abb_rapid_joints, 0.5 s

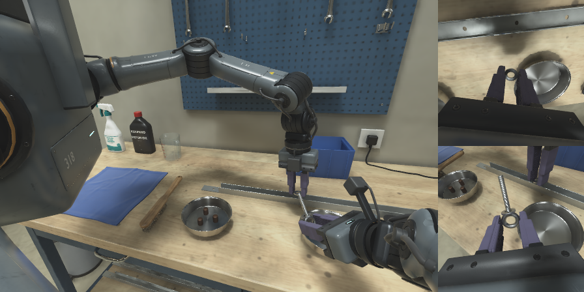R joints 87 52 -111 93 -22 40 -133, 518 -133 109, -3 86 -51, 99 9 10, 31. L joints 101 3 -118 66 -62 21 16, 584 4 94, 4 -11 -99, 62 -77 11, 23. Torso joints 468. Base. Camera 232 -416 452, 26 89 -38, 95 -30 -5
T_ROB_R: MoveAbsJ [86.6,52.5,-111.1,92.7,-22.1,40.3,-132.8], vmax, fine, tool0;
T_ROB_R: g_MoveTo 30.7;
T_ROB_L: MoveAbsJ [100.7,2.6,-118.1,66.4,-61.7,21.1,16.3], vmax, fine, tool0;
T_ROB_L: g_MoveTo 22.9;
Set_torso [468.2];
Set_base [0.0,0.0,0.0];

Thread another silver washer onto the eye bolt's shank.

T_ROB_R: MoveAbsJ [86.7,52.4,-111.2,92.7,-22.1,40.4,-132.8], vmax, fine, tool0;
T_ROB_R: g_MoveTo 1.4;
T_ROB_L: MoveAbsJ [103.4,17.8,-105.2,93.2,-53.9,10.7,23.4], vmax, fine, tool0;
T_ROB_L: g_MoveTo 0.1;
Set_base [-0.1,0.0,0.0];
